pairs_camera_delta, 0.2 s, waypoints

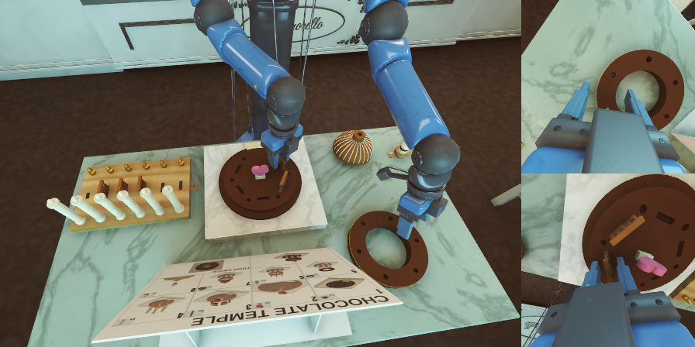R 52 -40 694, 0 53 85, -79 51 -32, 32. L 383 127 627, 20 73 65, -79 51 -33, 66. Base. Camera 635, 1 -53 -85

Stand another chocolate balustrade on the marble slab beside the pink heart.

R: position x=-1 y=-5 z=-9 rotation rx=+0.1 ry=-0.1 rz=+0.0 | L: position x=+0 y=+0 z=+0 | base forward=+0 left=+0 turn_left=+0.0
